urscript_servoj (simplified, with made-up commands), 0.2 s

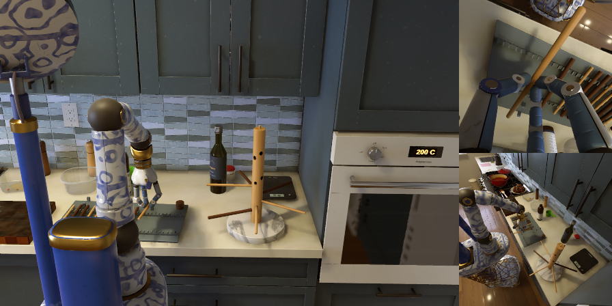R joints -61 3 -60 126 1 53 -84, 384 2 133, -1 -3 -100, 11 99 -3, 6, tips 0 -16 146, 5 5 145, -8 5 145. Torso joints 576. Base. Camera -969 -372 906, 92 5 -38, 6 -100 1
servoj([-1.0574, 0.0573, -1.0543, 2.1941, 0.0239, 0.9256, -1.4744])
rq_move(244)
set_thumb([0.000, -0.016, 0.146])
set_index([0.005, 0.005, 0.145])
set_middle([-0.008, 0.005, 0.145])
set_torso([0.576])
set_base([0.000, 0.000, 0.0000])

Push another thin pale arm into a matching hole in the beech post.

servoj([-1.0155, -0.1124, -1.0768, 2.2330, -0.1987, 0.9856, -1.3465])
rq_move(255)
set_thumb([0.000, -0.012, 0.144])
set_index([0.001, 0.001, 0.143])
set_middle([-0.006, 0.004, 0.143])
set_base([0.000, 0.000, -0.0003])
